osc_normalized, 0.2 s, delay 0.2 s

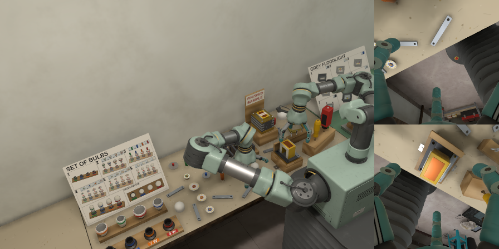R 443 -106 187, 0 11 -99, -1 -99 -11, 123, tips 0 -70 147, 60 35 147, -60 35 147. L 389 200 149, 0 0 -100, 0 -100 0, 142, tips 0 112 126, 61 -35 147, -62 -36 147. Base. Camera -520 794 1344, 72 -28 -63, -44 -89 -12

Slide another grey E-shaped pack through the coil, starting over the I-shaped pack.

[0.269, 0.206, -0.046, 0.145, -0.004, 0.002, -0.73, 0.000, 0.000, 0.000, 0.000, 0.000, 0.000, 0.000, 0.000, 0.000, 0.000, 0.000, 0.000, 0.000, 0.000, 0.000, -1.00, 0.000, 0.000, 0.000, 0.000, 0.000, 0.000, 0.000, 0.000, 0.000, 0.000, 0.000, 0.000]
